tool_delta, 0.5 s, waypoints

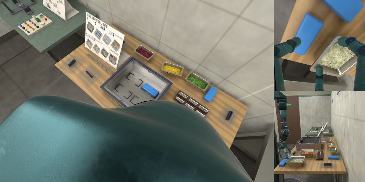R 345 782 -134, 13 98 17, 58 -21 78, 91, tips 0 -54 152, 47 27 153, -47 27 152. Base. Camera 880, 0 91 41, 100 0 0

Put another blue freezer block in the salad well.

R499486499500499505499t500499500i500500500m500500500 B500500500
